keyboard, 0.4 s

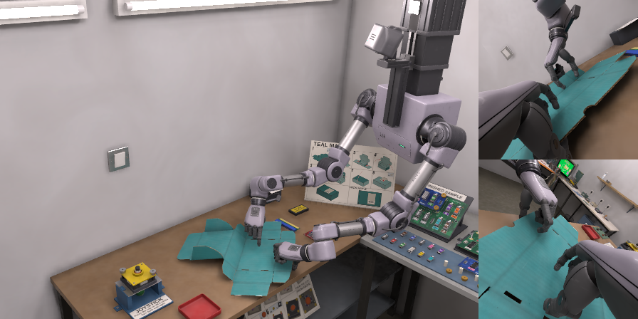R 101 1076 1637, 1 100 2, -21 2 -98, 33, tips 15 13 124, 23 79 125, 5 44 74, -11 40 66, -27 38 59. L 188 1098 1509, -31 91 28, 79 41 -46, 29, tips 16 -16 108, 24 -76 109, 5 -44 74, -11 -40 66, -27 -37 59. Base. Camera 1119, 1 40 92, 100 -2 0

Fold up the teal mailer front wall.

R> d3 f31 L> x1
